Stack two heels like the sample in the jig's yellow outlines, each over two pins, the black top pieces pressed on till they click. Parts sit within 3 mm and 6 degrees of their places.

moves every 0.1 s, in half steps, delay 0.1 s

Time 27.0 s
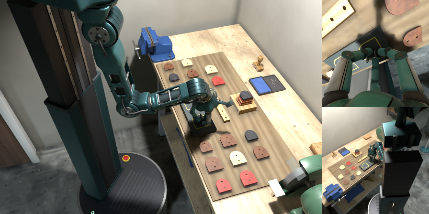C549 R543741440500600500431500428018t500482652i515508652m485508652e470707433

R505468507i501501500
R515452520
R532452543
R551472568
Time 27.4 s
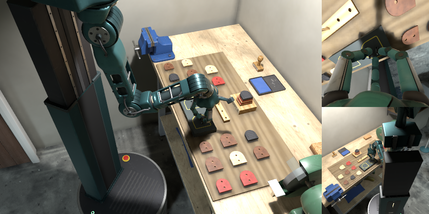C549 R545733443500600500431500428019t500482652i516509652m485509652e476706434

R563492585
R566500592
R563504587
R554512574
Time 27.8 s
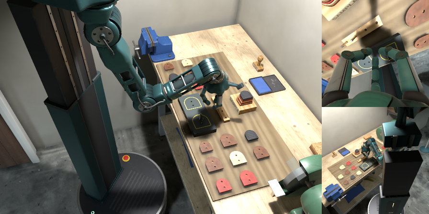C549 R557731459499600499431499428019t500482652i516509652m485509652e488702439

R541526554
R522544529
R507552509t500504500i496498500m504498500
R498542498
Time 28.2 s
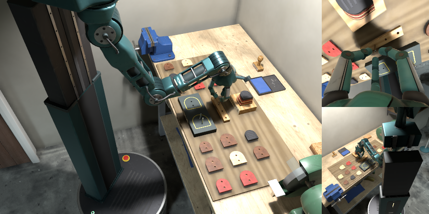C549 R564738469499600499431499428019t500482652i516509652m485509652e491701442

R498526498t500504500i496498500m504497500
Rt500504500i496498500m504498500
Rt500504500i496498500
Rt500505498i493496496m508496496
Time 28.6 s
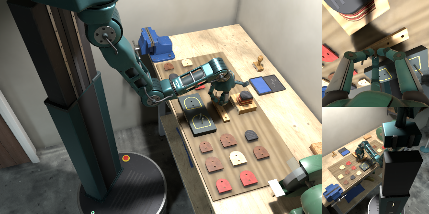C549 R564742469500600500431499428008t500488652i511506652m490506653e490702442

Rt500500501i499499500m501499500
Rt500504498i494497497m506497497
Rt500510495i488493493m513493492
Rt500514492i482489488m518489487
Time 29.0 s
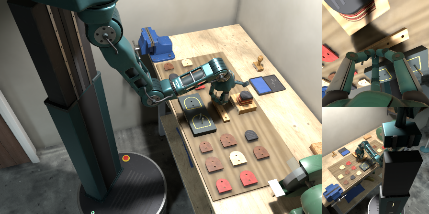C549 R564742469500600500431500428002t500490652i508505652m492505652e490702442

Rt500512493i484491489m516491489
R500496500t500510494i486492491m514492491
R500488500
R500478500
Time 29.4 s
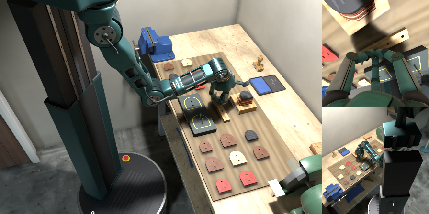C549 R564741469500600500431500428001t500491651i508504651m493504651e490702442

R500470500t500511494i485491490m515491490
R500468500t500512494i485491490
R498470500i485491490
R482474501i485491490
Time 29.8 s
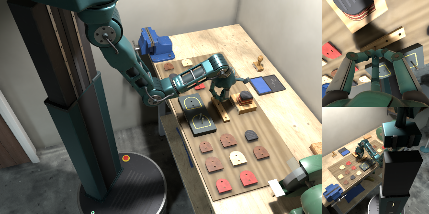C549 R564736469500600500431500428001t500491651i508504651m493504651e492701442

R453478504
R424484508t500511494i486491491m514492491
R402492511t500510494i487492491m513492491
R398498510i487492492m512492492
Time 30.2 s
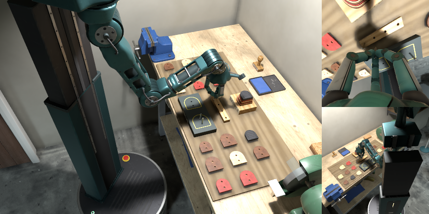C549 R553732470500600500431500428001t500491651i508504651m493504651e482704441

R406500509i488492492
R424506508i487492492m513492492
R451516505t500511494i486491491m514492491
R473524502
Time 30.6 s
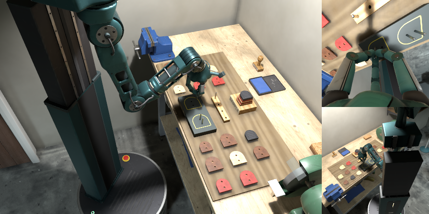C549 R535733472500600500431500428001t500491651i508504651m493504651e469707438

R490524501
R498520500
R500516500
R500512500
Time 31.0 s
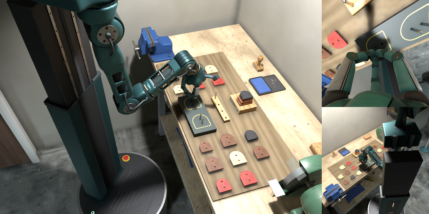C549 R533737472500600500431500428001t500491651i508504651m493504651e466708437

hold
R500502500
Ri487491491m513492491
hold
R500502500
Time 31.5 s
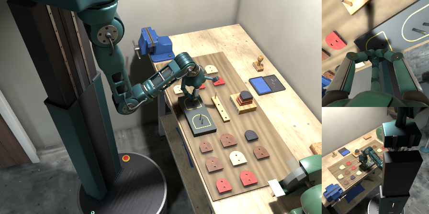C549 R533738472500600500431500428001t500491651i508504651m493504651e465708437

R500506500i486491491m513492492
R500510500t500506497i492495495m507495496
R500510500t500501500i499499500m501500500
R500510500t500499500i501500500m499500500
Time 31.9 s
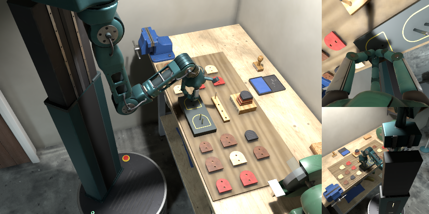C549 R533740472500600500431500428002t500491652i508505652m492504652e465708437

Rt500499500i501501500m499501500
Rt500498499i502501499m499501499
Rt500497499m498501499
Rt500494500i505503500m494503500
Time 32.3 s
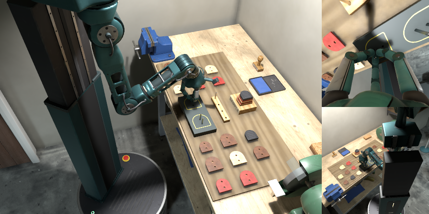C549 R533741472500600500431500428006t500488651i510506651m491505651e464708437

Rt500495501i505503501
Rt500496501m495503501
R500496500t500498501
R500484500
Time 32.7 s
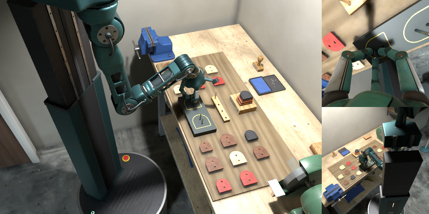C549 R533740472500600500431500428018t500483652i515509652m485509652e464708437

R506470501
R525456506i501501500
R553452511
R584468520
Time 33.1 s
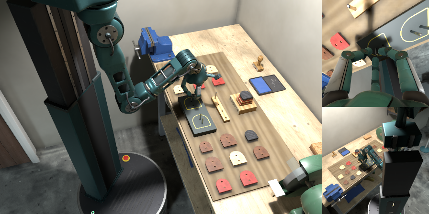C549 R538733473500600500431500428019t500482652i516509652m484509652e472707440

R604488525
R606506525
R590516521
R555538512
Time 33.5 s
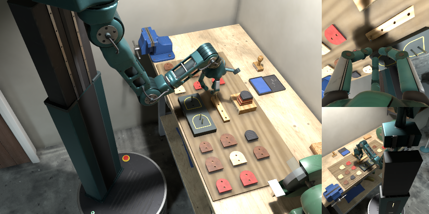C549 R558733478499600499431499428020t500482652i516509652m484509652e490701445

R522552505t500503500i498499500m502499500
R502550500t500505500i497498500m504498500
R498534500t500505500
R500518500t500505500i496498500m504498500
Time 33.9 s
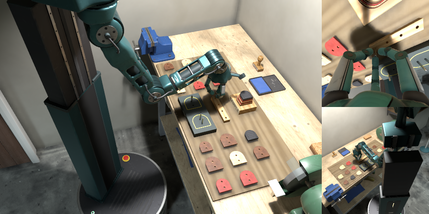C549 R561741478499600500431499428013t500486652i514508652m487507652e489701445

Ri496498500m504498500
Ri496498500
Rt500504498i496498498m504498498
Rt500510495i489493493m512493493
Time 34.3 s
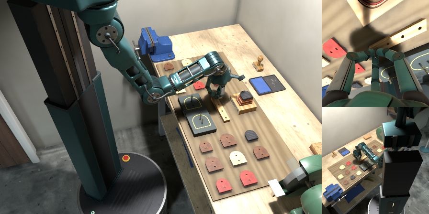C549 R561742479500600500431500428005t500490652i510506652m491505652e489702445

Rt500502499i497498499m503498499
Rt500506497i491495495m509495495
Rt500511494i484491490m515491490
R500498500t500512493m516491489
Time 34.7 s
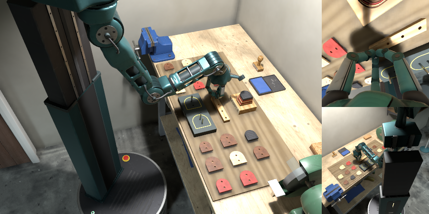C549 R561742479500600500431500428001t500492651i508505651m492504651e489702445

R500490500t500511494i486492491m514492491
R500480500t500510495
R500472500t500509495
R500468500i487492492
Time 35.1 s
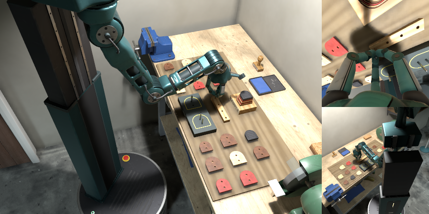C549 R561739479500600500431500428001t500492651i508505651m492504651e490701445

R498468500i487493492m513493492
R491472495
R468478485t500508496m512493493
R443482472
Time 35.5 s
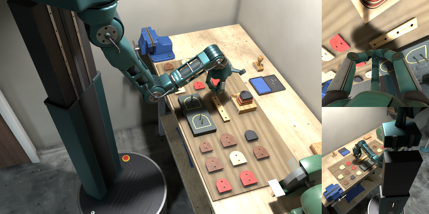C549 R559733477500600500431500428001t500492651i508505651m492504651e489702445

R418490462i488493493
R409496457
R415500460t500508496i489494493m511494493
R430504466t500507496i489494494
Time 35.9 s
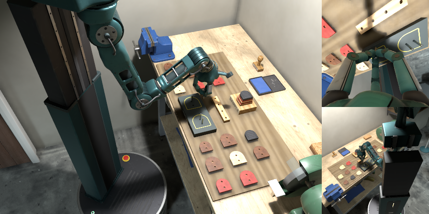C549 R542732469500600500431500428001t500492651i508505651m492504651e475706439

R453514477i490494494m510495494
R473522488
R491524495
R496522497
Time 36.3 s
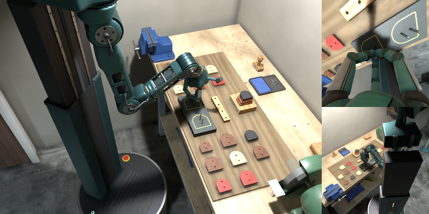C549 R535735466500600500431500427001t500492651i508505651m492504651e467708437

R500518500m510495494
R500514500
hold
R500502500
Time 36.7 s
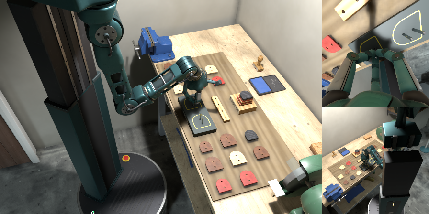C549 R535738466500600500431499428001t500492651i508505651m492504651e465708436

hold
hold
R500504500
R500508500t500505497i492495495m508496495
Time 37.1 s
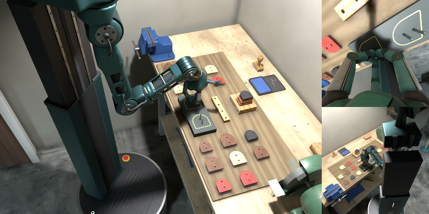C549 R535738466500600500431500428001t500492651i508505651m492504651e465708436

R500512500t500502499i497498498m503499498
R500510500t500499500i501500500m499500500
R500508500t500499500i501501500
Rt500498500i502501500m499501500
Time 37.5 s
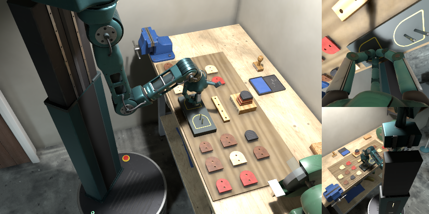C549 R535740466500600500431500428004t500490652i510506652m491505652e465708436

Rt500498500i502501500m498501500
Rt500494500i505503500m495503500
Rt500494500m495503500
Rt500495501m496503501
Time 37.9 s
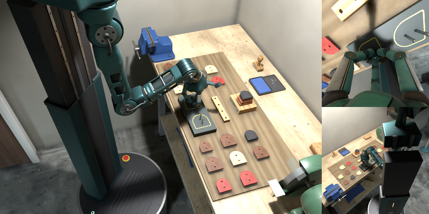C549 R535741466500600500431500428014t500485652i514508652m487507651e464708436

R500498500t500497501i502501501
R500490500t500493501i506504501m493504501
R500476500t500488500i511506500m489506500
R508456489t500484500i514508500m486508500
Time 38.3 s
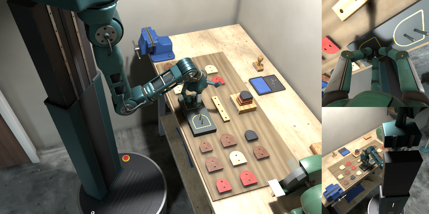C549 R535738466500600500431500428029t500477653i520511652m480511652e465708436

R517442476t500482500i516509500m484509500
R537454451t500486500i513508500m487508500
R555480425500500500500
R567498408
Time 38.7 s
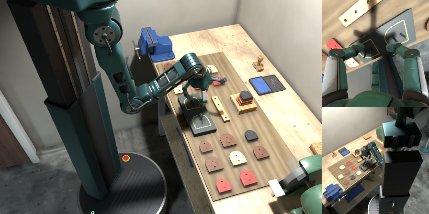C549 R542730457500600500431500428066t500458653i536521652m464521652e474707436

R570502405
R570502407
R568502406
R567504408
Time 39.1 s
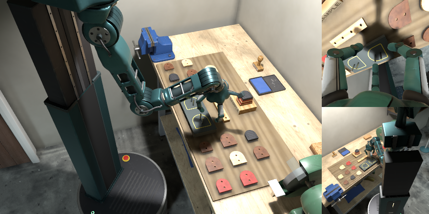C549 R556731438500600500431500428069t500457653i537521652m463521652e486704431

R565506412
R553526427
R538546447
R520552472
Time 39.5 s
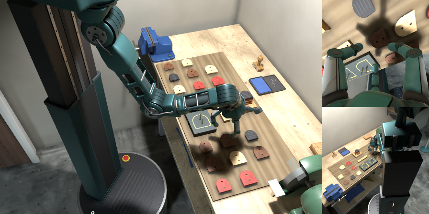C549 R567736422499600500431500428069t500457653i537522652m463521652e494700425

R507542491
R500526500
R500514500
R500504500
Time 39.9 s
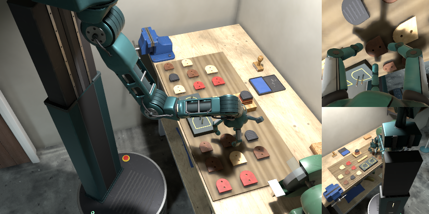C549 R568742421500600500431500428069t500457653i537522652m463521652e494700425

hold
hold
R500506502
R500514502
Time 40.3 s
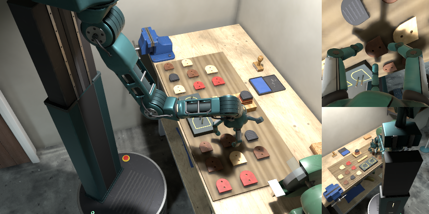C549 R568743421500600500431500428069t500457653i537522652m463521652e493700425

R500526500
R500532500t500503500i498499500m502499500
R498530500t500505500i496498500m504498500
R500520500t500505500
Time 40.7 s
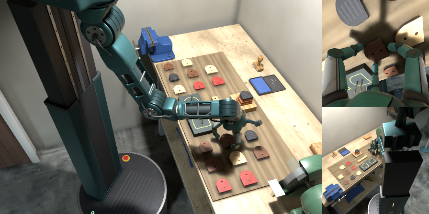C549 R568749421500600500431500428063t500461653i535520652m465520652e492700425

R500510500t500505500i496498500m504498500
Rt500505500i496498500m504498500
Rt500505500i496498500m504498500
Rt500505499i494497499m506496499
Rt500515495i481489494m519489493
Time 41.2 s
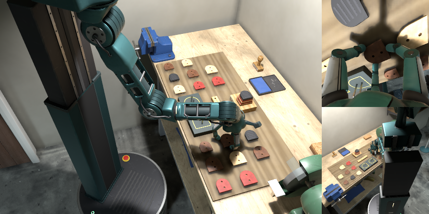C549 R568749421500600500431500428057t500465653i533519653m467519653e492701425

R500498500t500525490i470483486m531482485
R500488500t500527488i467481483m534480482
R500474500
R500450500
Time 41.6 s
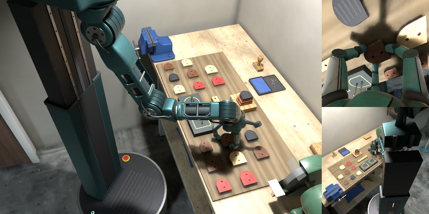C549 R568747421500600500431500428054t500467652i531518652m468518652e492700425

R495428505
R485422524
R467432546
R450458570
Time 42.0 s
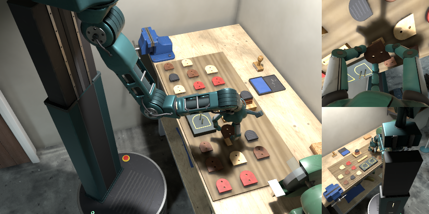C549 R565733426501600500431500428054t500467652i531518652m468518652e492701427

R442480583
R437496590
R437500590
R437502590
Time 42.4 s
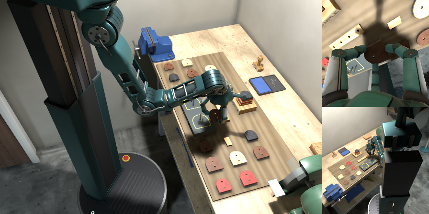C549 R552730443500600499431500428054t500467652i531518652m468518652e482705433

R437500590
R437500588
R439500586
R449504574
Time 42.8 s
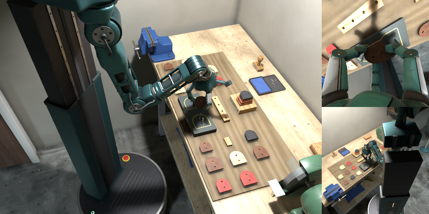C549 R540730462500600499431500428054t500467652i531518652m468518652e472707437

R462508557t500525490i467482483
R477518533i467482483
R488524516i467483483
R495520503i467483483
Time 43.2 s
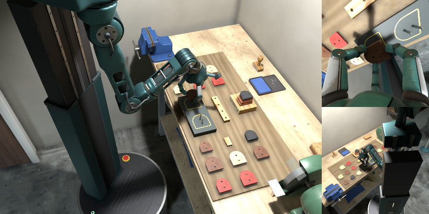C549 R534733470500600499431500428054t500467652i531518652m468518652e467708438

R500510500i467483483m534481482
R500504500i467483483m534481482
Ri467483483m534481482
Ri467483483m534481482
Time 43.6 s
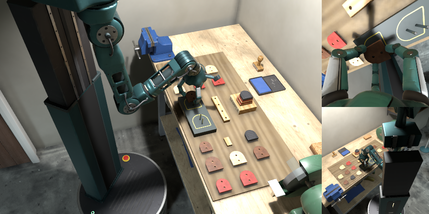C549 R534735470500600500431500428054t500467652i531518652m468518652e467708437

Ri467483483m534481482
Ri467483483m534481482
R502500500500502500500i467483483m534481482
R504504503500504500500i467483483m534481483
R504508503500504500500i467483483m534481483
R502516502500504500500i467483483m534481483
R500526500i467483483m534481483
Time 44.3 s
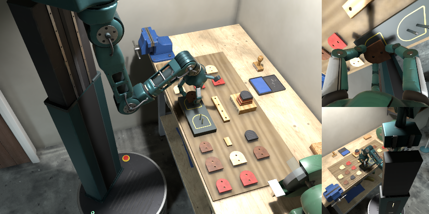C549 R534736470500600500429500429054t500467652i531518652m468518652e466708437

R498536500t500519493i474487489m527485489
R498538500t500507498i491495497m510495497
R498532500t500499500i501500500m499500500
R500518500t500499500
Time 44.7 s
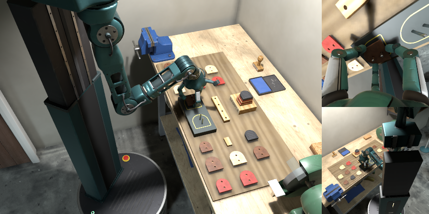C549 R534743470500600500429500430056t500466652i532518652m468519652e463708436

Rt500499500i501501500m499501500
Rt500499500i501501500m498501500
Rt500497500i503502500m497502500
R500502500
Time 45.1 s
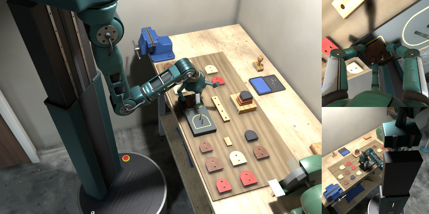C549 R534744470500600500429500430060t500463652i533519652m466520652e463708436

Rm497502500
Ri502501500
Ri502501500m497502501
Rt500498500i503502500m497502501
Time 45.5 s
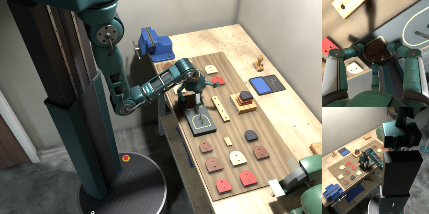C549 R534744470500600500429500430064t500461652i535520652m464521652e463708436

R500490500t500497500
R500474500m496502501
R503446505i500500501m499500500
R507428511m502499500
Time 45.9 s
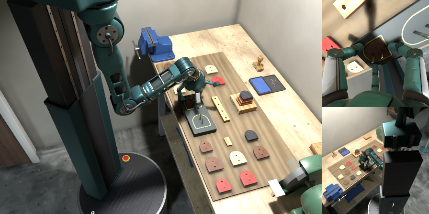C549 R534741470500600500429500430070t500458652i538522652m461523653e465708437

R520438543500496500500i499499500
R536466578500494500500
R546488601500492502500
R550498606500492500500
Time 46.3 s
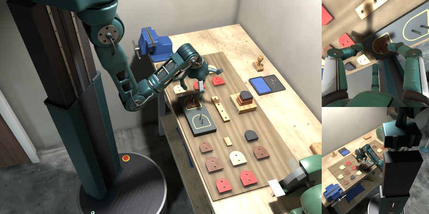C549 R539730481500600500431500428068t500458652i537521652m463521653e477705445

R550500608500492500500
R548500606502490500500
R548500606502490498500
R548502606502492498500
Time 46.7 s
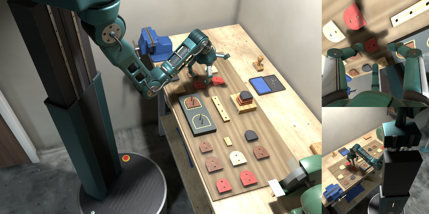C549 R549730503499600499436499423068t500458652i537521652m463521653e490699457

R548502608502492498500
R548506604502492498500
R541524584502492498500
R530544563
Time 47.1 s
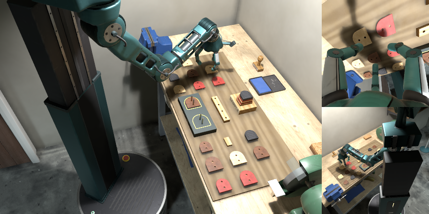C549 R559731524499600499440499420068t500458652i537521652m463521653e500688470

R517552535
R508548515
R502532500
R500516498
